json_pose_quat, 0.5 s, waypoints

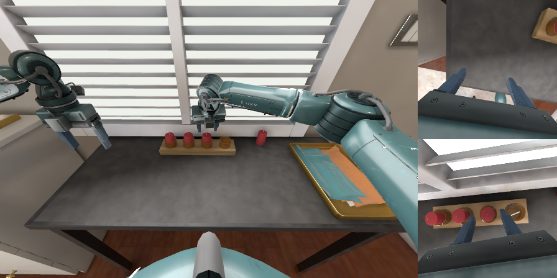R 585 6 123, 44 5 -90, 12 -99 1, 54. L 436 357 165, 1 -1 -100, -1 -100 1, 90. Base. Head 0 38. Camera 116 0 435, 79 0 -62, 0 -100 0
{"right": {"position": [0.585, 0.006, 0.123], "rotation": [0.011, -0.972, -0.060, -0.228], "gripper": 0.054}, "left": {"position": [0.436, 0.357, 0.165], "rotation": [0.004, 1.000, -0.004, 0.004], "gripper": 0.090}, "base": [0.000, 0.000, 0.000], "head": [0.000, 0.664]}

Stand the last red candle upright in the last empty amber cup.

{"right": {"position": [0.615, -0.187, 0.125], "rotation": [0.000, -0.974, 0.000, -0.227]}, "head": [-0.003, 0.665]}
